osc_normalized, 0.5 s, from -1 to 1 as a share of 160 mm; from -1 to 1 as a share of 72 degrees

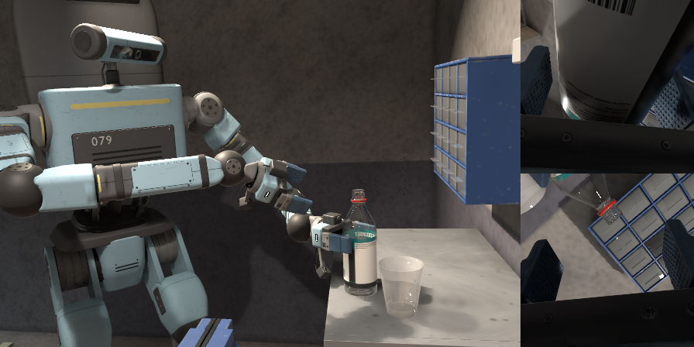R 621 221 1153, 30 87 -38, -72 47 50, 94. L 682 337 1029, 98 19 0, -19 98 0, 94. Camera 1451 -439 1376, -82 55 -17, 56 83 -6

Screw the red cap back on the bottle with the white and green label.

[0.002, 0.006, -0.004, 0.000, -0.013, 0.000, -1.00, -0.432, -0.017, 0.015, -0.027, 0.037, 0.013, -1.00]
